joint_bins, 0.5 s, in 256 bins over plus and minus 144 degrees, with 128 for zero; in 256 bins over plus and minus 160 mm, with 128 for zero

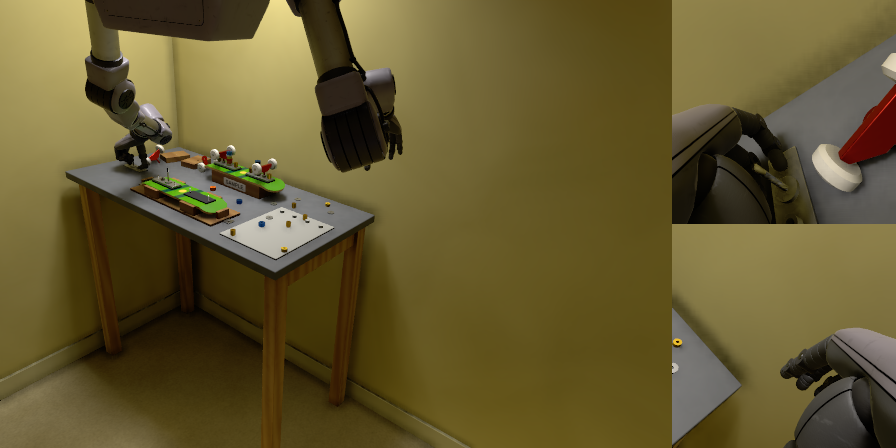R joints -36 30 139 9 -65 24, 307 -329 1006, 0 0 -100, 100 0 0, 96, tips 15 -12 123, 26 105 124, 5 106 125, -16 106 122, -40 102 103. L joints 11 18 49 -23 -56 93, 421 551 785, 0 0 -100, -12 -99 0, 33, tips 15 -14 111, 24 -79 112, 5 -43 74, -11 -40 66, -27 -37 59. Torso joints 764. Base. Camera -797 -593 1348, 86 27 -43, 34 -94 8

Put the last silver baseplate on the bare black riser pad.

128 128 128 128 128 128 255 128 128 128 128 128 128 128 128 128 128 128 128 128 128 128 128 128 128 128 128 128 55 128 121 126 128 136 126 128 128 128 128 128 128 128 128 128 128 128 128 128
